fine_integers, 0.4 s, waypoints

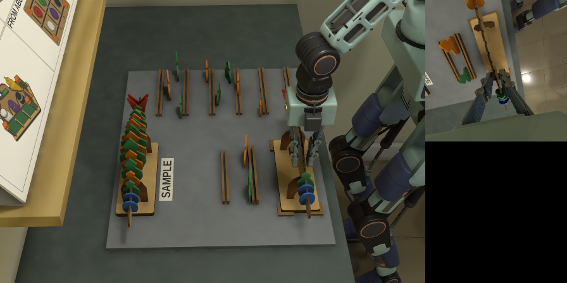R 394 296 138, 0 1 -100, -100 8 0, 20. Base. Camera 672 1150 1097, -6 -69 -72, -99 10 -1
39403,29586,13792,-21304,23015,109,1998,0,0,0

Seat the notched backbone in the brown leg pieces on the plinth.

39405,29582,13869,-21307,23018,133,0,1,-1,0
